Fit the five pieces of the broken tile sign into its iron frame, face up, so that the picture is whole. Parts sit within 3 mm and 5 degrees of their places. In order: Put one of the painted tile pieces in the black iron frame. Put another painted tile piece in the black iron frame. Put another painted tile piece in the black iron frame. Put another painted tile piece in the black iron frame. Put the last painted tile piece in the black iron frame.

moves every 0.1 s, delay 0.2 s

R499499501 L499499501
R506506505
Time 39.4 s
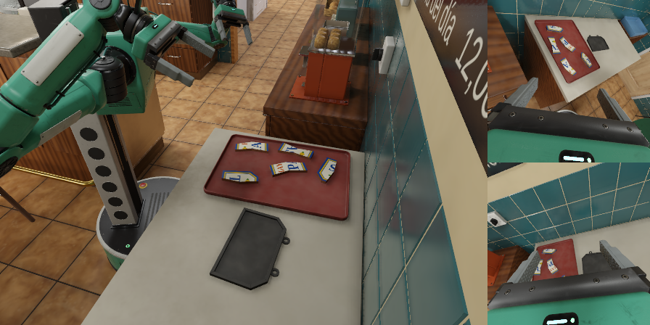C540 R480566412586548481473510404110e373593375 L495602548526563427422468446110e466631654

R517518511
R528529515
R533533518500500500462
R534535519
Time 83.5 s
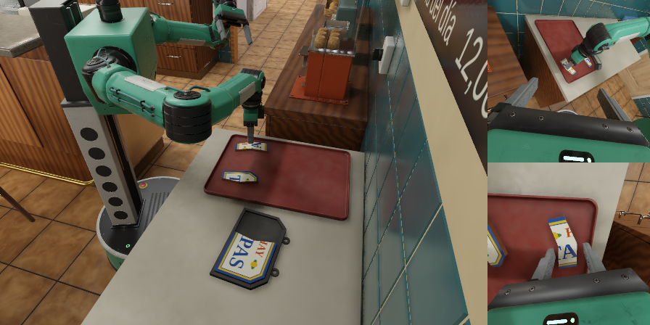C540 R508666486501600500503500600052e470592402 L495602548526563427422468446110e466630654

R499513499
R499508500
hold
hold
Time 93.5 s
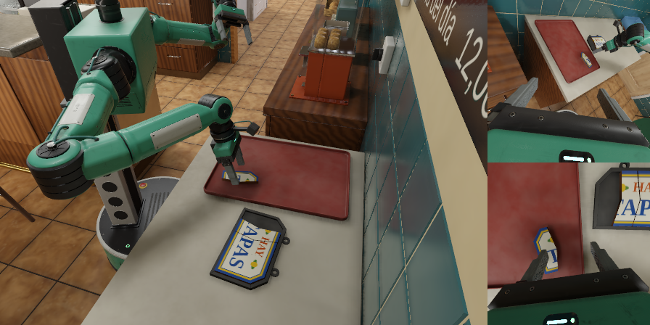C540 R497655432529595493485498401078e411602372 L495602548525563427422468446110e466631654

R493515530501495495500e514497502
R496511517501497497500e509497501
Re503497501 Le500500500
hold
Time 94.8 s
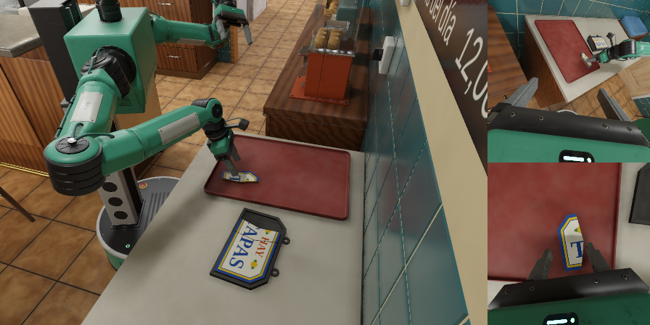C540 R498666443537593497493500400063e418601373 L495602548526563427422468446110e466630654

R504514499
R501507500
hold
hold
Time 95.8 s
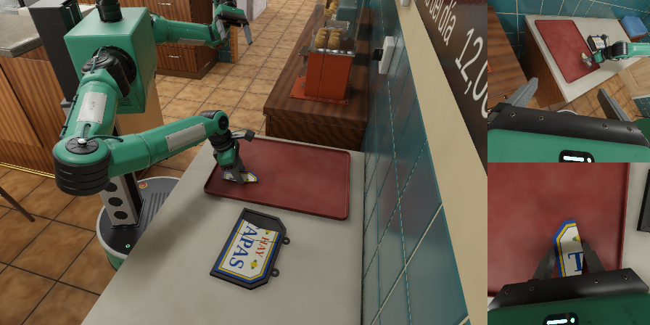C540 R500672442538593498494500400051e420601374 L495602548526563427422468446110e466630654

R499490501500500500490
R500483499
R500478497
R500481496
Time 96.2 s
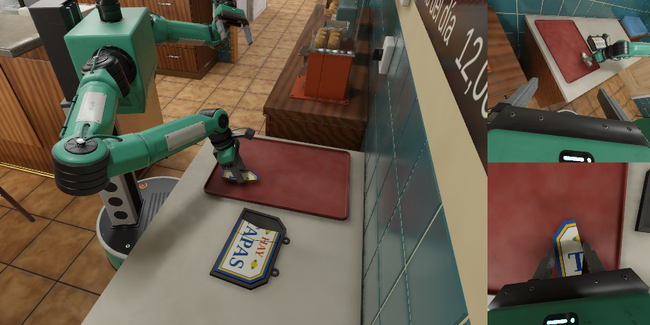C540 R501668442537593498494500400051e419601373 L495602548525563427422468446110e466630654

R499489498
hold
hold
hold
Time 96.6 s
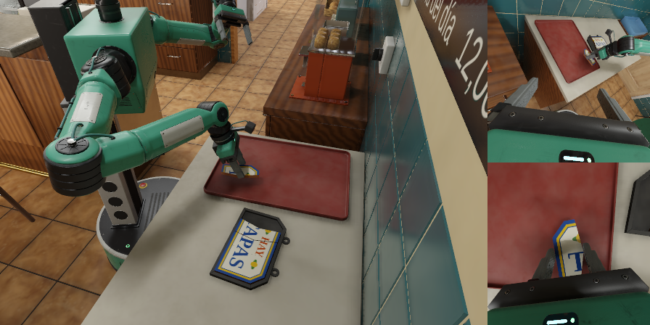C540 R501664441537593498494500400051e417601373 L495602548525563427422468446110e466630654

hold
R503493485499503499500
R508487468500506499500
R510488455500509500500
R511493449500509500500
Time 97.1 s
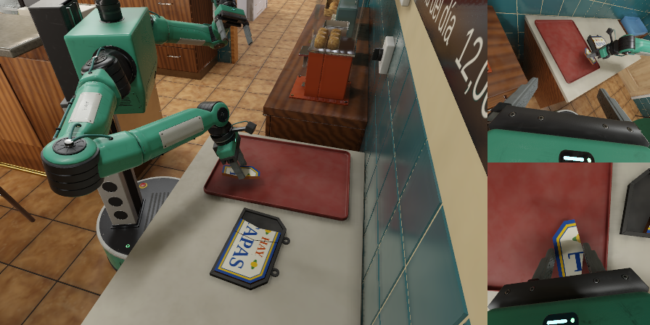C540 R502661434538592496490500401051e413602372 L495602548525563427422468446110e466630654

R512499448500509500500
R512501447500509500500
R511503447499509500500
R510505450499509499500
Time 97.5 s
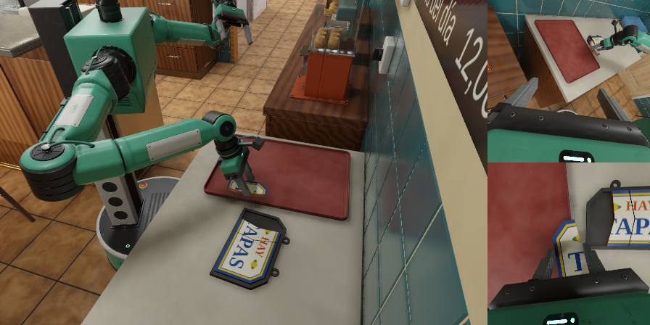C540 R508660412536593492477501403051e405603372 L495602548526563427422468446110e466630654

R509509457499508499500
R507513466500507500500e501503501
R504509481
R501501494
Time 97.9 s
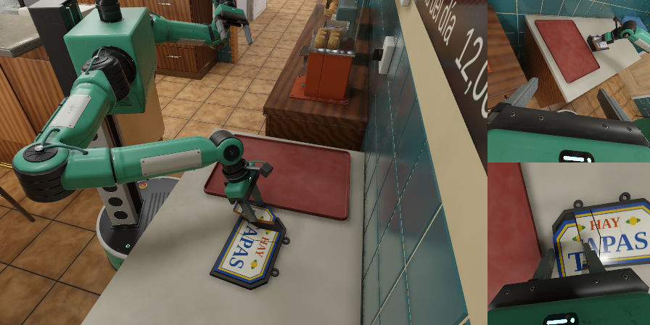C540 R512665394535593488466501406051e403604371 L495602548526563427422468446110e466630654

R499497501499500499500
R498498502
hold
R500499501
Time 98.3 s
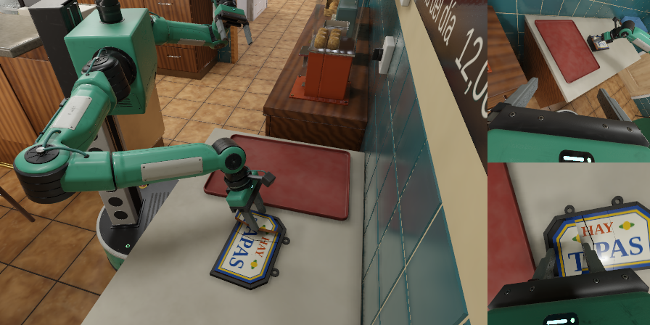C540 R512665392536592487465501406051e403604371 L495602548525563427422468446110e466631654

R506501507500500501500
R511503512500501502500
R510506512500501502500
R505508506
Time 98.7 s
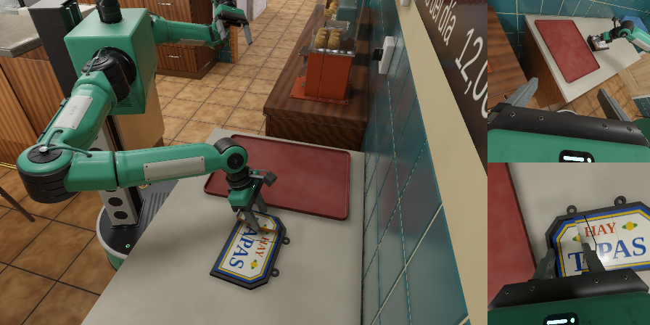C540 R515667394534593487464500407051e407603372 L495602548526563427422468446110e466631654

R499505500500500501500
R497501498
R498500499500500501500
R499501500501500502500
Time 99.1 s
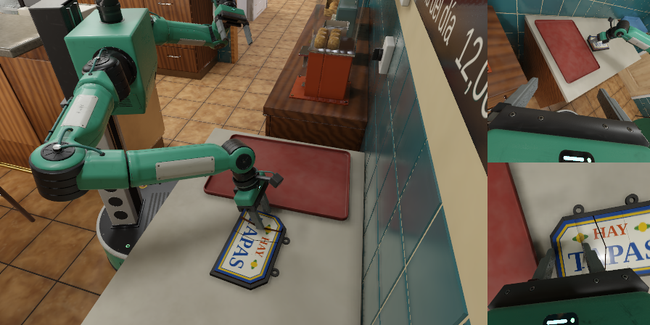C540 R516669395533594487464500407051e410603372 L495602548526563427422468446110e467631654

R500500500
R501499501499500500500
R500499501495500499500
R499500502492500498500
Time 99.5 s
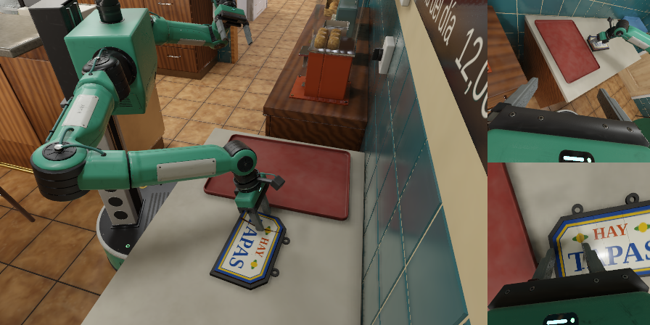C540 R516670395531594488464499407051e411603372 L495602548525563427422468446110e466631654

R499500502494500498500
hold
hold
hold
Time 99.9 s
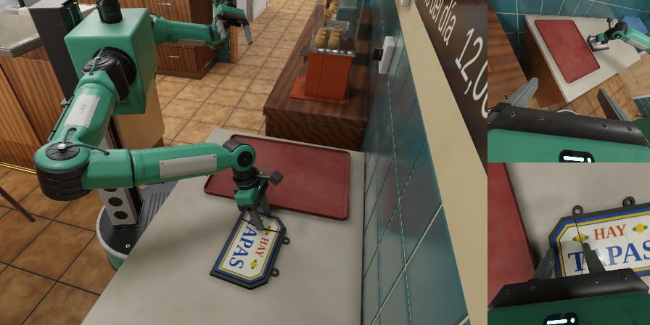C540 R516671395533592480464493407051e412603372 L495602548526563427422468446110e466631654

hold
R499499501500500500514
R499499501500500500510
hold
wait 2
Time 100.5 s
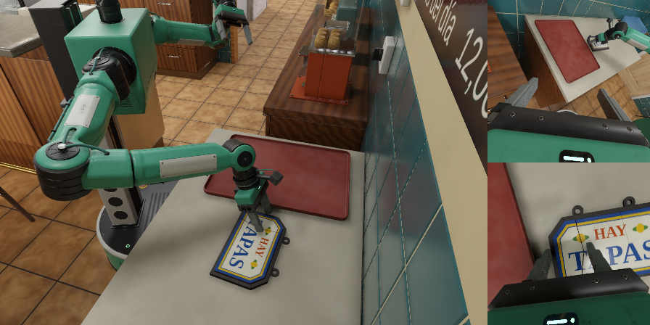C540 R516671395533592480464493407061e412603372 L495602548525563427422468446110e467631654

hold
R499494501
R498487501499500499540
R494475504498499495540
R488466508498499490540
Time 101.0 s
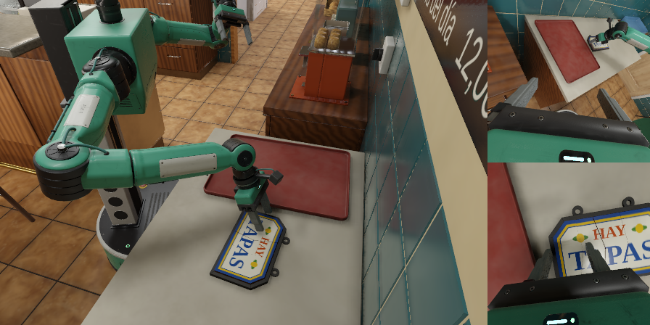C540 R516669395533592480464493407064e411603372 L495602548525563427422468446110e467631654

R480462514498500486524
R473464519497500485500
R470467522497499484500
R470469522497499485500e461509503
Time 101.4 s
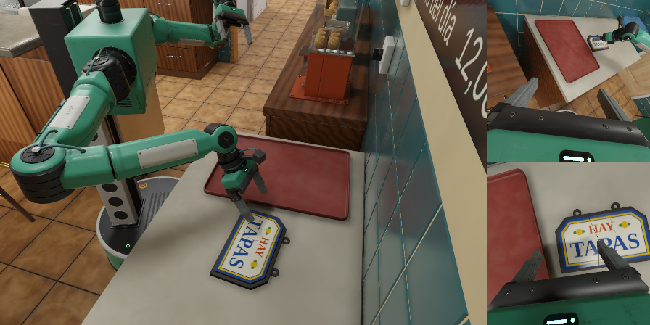C540 R508654400549584477463496407106e397604371 L495602548525563427422468446110e466631654

R473473519497499487500e467509504
R479478515498499489500e473507504
R488487509e485504502
R495494504
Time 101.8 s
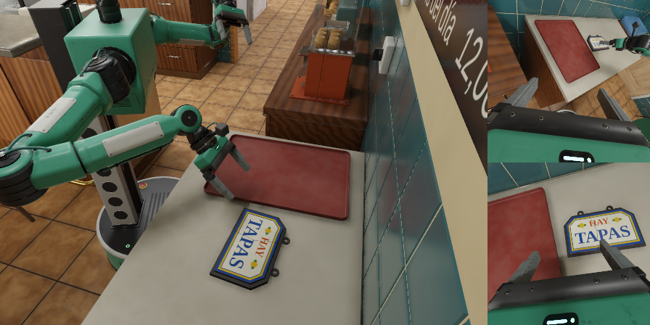C540 R497643407565572474464499407110e382608373 L495602548525563427422468446110e467631654

R499498501500500500500
R499499501
hold
hold
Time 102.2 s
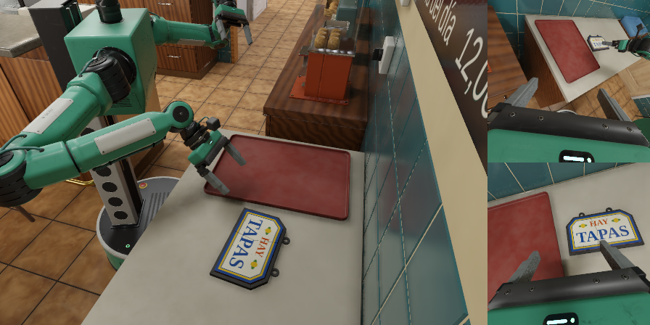C540 R496642408566571474464499407110e380608373 L495602548525563427422468446110e467631654

hold
hold
hold
hold
